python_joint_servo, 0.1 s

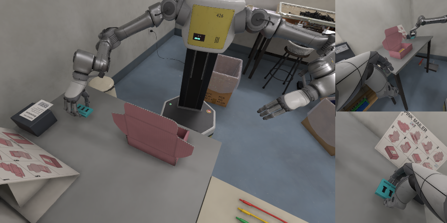R joints 25 62 -20 97 44 -67 38, 674 -523 867, 3 -1 -100, 98 -21 3, 46, tips 13 17 134, 25 79 136, 7 80 135, -12 80 131. L joints 31 83 -28 116 118 -48 -13, 550 302 961, -13 -40 -91, -69 69 -21, 54, tips 13 -16 134, 25 -86 136, 6 -86 135, -11 -86 131. Torso joints 673. Base. Camera 1141 -51 1484, -67 -9 -74, -20 98 6
right.servo_j([0.428, 1.079, -0.342, 1.698, 0.760, -1.171, 0.662])
right.gripper.move(0.046)
right.move_thumb(0.013, 0.017, 0.134)
right.move_index(0.025, 0.079, 0.136)
right.move_middle(0.007, 0.080, 0.135)
right.move_ring(-0.012, 0.080, 0.131)
left.servo_j([0.533, 1.440, -0.480, 2.027, 2.052, -0.836, -0.220])
left.gripper.move(0.054)
left.move_thumb(0.013, -0.016, 0.134)
left.move_index(0.025, -0.086, 0.136)
left.move_middle(0.006, -0.086, 0.135)
left.move_ring(-0.011, -0.086, 0.131)
torso.move(0.673)
base.move(0.000, 0.000, 0.000)

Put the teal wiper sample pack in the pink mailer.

right.servo_j([0.464, 1.100, -0.339, 1.752, 0.781, -1.237, 0.695])
right.gripper.move(0.031)
right.move_thumb(0.014, 0.040, 0.130)
right.move_index(0.024, 0.067, 0.133)
right.move_middle(0.006, 0.073, 0.134)
right.move_ring(-0.012, 0.077, 0.130)
left.servo_j([0.531, 1.440, -0.480, 2.027, 2.052, -0.835, -0.222])
left.move_ring(-0.011, -0.087, 0.131)
